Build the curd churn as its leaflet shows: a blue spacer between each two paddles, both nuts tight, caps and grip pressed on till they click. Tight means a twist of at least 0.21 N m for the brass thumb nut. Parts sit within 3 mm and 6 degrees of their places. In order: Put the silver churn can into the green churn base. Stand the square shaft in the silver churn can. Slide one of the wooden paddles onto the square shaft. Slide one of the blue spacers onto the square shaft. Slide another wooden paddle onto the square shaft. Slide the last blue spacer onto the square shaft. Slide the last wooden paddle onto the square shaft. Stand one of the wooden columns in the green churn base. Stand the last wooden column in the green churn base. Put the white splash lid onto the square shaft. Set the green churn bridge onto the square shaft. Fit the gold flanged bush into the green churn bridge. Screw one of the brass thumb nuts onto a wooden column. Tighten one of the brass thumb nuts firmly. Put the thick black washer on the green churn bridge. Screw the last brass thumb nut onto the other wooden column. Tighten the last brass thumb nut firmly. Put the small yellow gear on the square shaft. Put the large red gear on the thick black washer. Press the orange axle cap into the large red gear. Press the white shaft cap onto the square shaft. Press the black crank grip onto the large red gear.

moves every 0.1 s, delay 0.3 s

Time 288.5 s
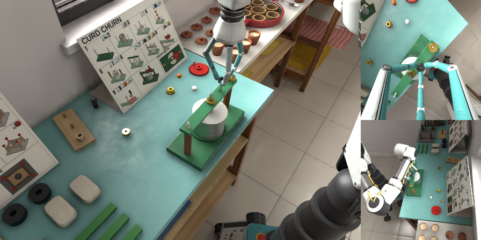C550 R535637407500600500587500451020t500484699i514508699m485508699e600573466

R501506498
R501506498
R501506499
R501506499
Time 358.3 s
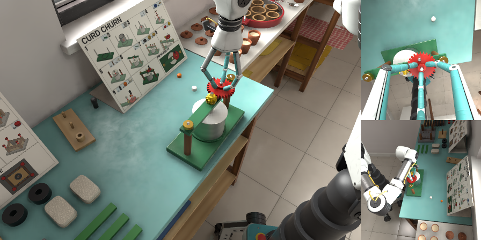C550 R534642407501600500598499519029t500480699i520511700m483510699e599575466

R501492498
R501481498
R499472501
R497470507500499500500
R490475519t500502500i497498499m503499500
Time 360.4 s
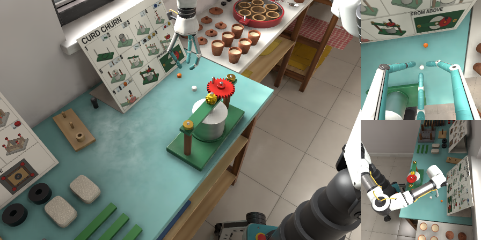C550 R506665461501600499596499528033t500477700i520512700m481511699e593581464

R496517508
R499507503
R500501500
hold
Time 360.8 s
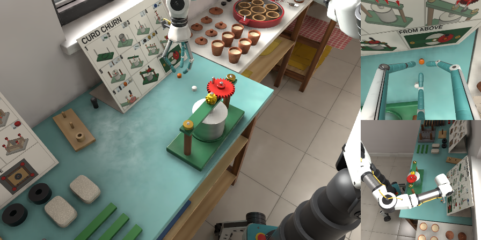C550 R502678470501600499596499529033t500477700i520512700m481511699e588585463

hold
R501505498
R501512498
R501516498
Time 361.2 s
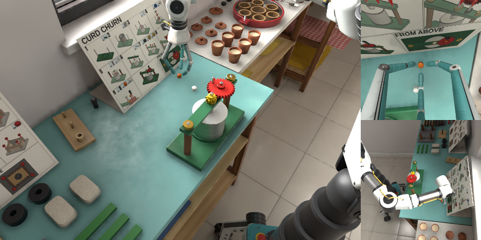C550 R501680470500600500596500530033t500477700i520512700m481511699e588585463

R501515499
R501510499
hold
hold
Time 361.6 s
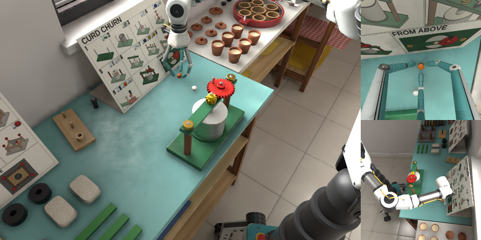C550 R501684470500600500596500529033t500477700i520512700m481511699e587587462

Rt500503500i497498500m502499500
Rt500505500i495497500m504497500
Rt500505500i495497500
Rt500505500i495497500m504498500
Rt500505500i495497500m504498500
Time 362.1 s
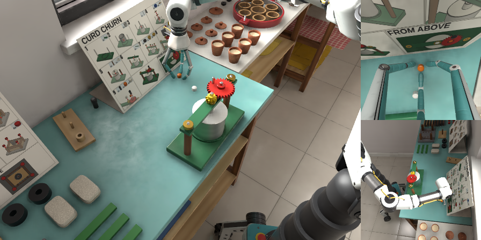C550 R501686470500600500596500529030t500479700i518511700m482511699e587587462

Rt500505500i495497500m504498500
Rt500505500i495497500m504498500
Rt500503499i496497498m504498499
Rt500509496i488492494m511493495
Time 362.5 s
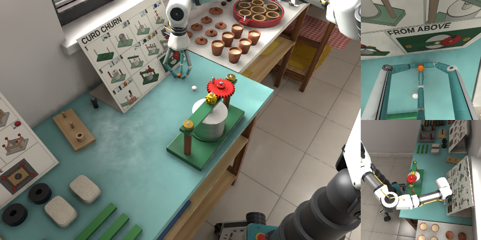C550 R501686470500600500596500529017t500485700i513508700m487508699e587587462

Rt500514494i481488491m519488491
Rt500516494i479489491m520488491
Rt500513496i483492494m517490493
Rt500512496
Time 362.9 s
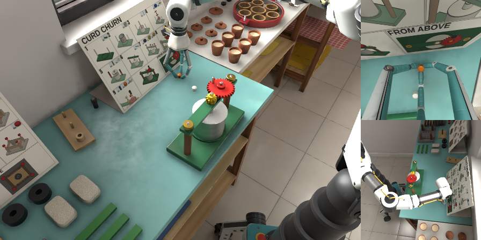C550 R501686470500600500596500530013t500488699i511506699m488507699e587587462

Rm517489493
Ri483491493
hold
hold
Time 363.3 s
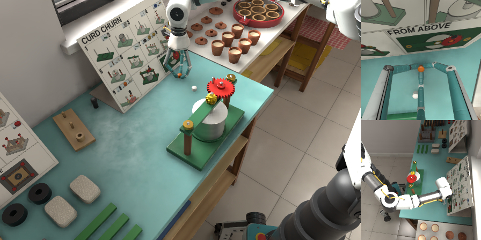C550 R501686470500600500596500530013t500488699i511506699m488507699e587587462

R504487494500499501500
R508475488i482492493
R514461476500498500500
R521453465500497500500
R525450456500496500500
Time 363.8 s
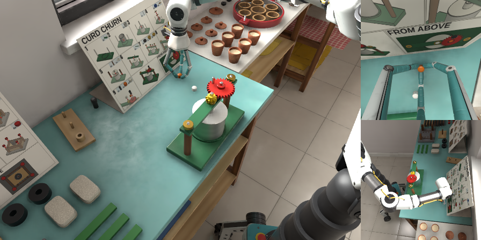C550 R502685470500600500595500530013t500488699i511506699m488507699e588587462

R528449452500496500500t500513495i481491492m520488491
R530449450500496499500t500514495i480490492m521487491
R530450449500496499500
R530451448499496499500
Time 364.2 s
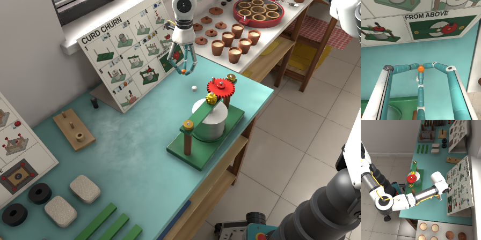C550 R508671459499600501594501533013t500488699i510507699m488507699e597579465

R530451448499496499500
R530450449499496499500
R530450450500496499500
R531451449500496499500
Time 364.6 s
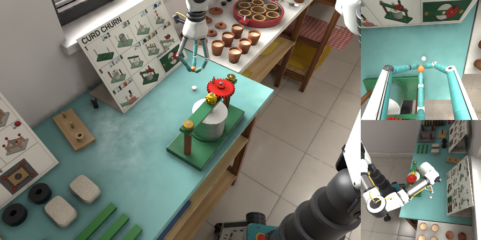C550 R517655444499600501593501537012t500488698i510506699m488507699e604574466

R532456448500496499500
R532467446499495499500
R531480447499495499500
R527494453
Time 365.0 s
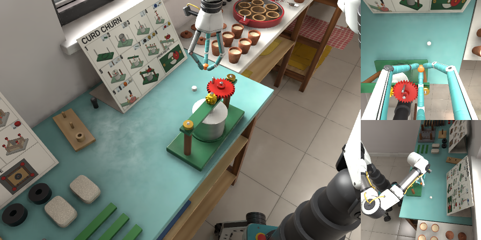C550 R525641430499600501591501541012t500488698i510506699m488507699e606572466

R522503462i480491491
R515505475500499499500
hold
R504501494
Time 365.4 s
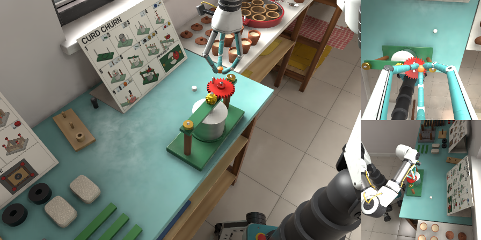C550 R535634412499600501589501545012t500488698i510506699m488507699e604572466

hold
hold
Ri481491492m522488490
hold
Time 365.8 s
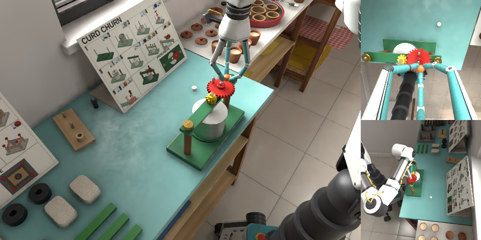C550 R538635408500600501589500546012t500488698i509507699m487507699e603572466

R498499499
R496500499
R494500498499500499500
R494500498
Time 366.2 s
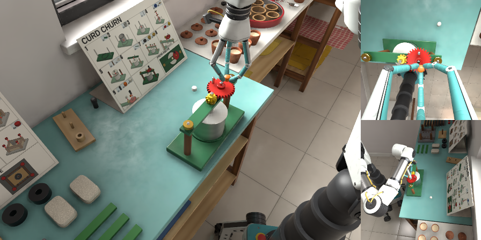C550 R538635408500600501589500546012t500488698i510507699m487507699e603572466

R494500499
R494501499
R496503499
R497504498
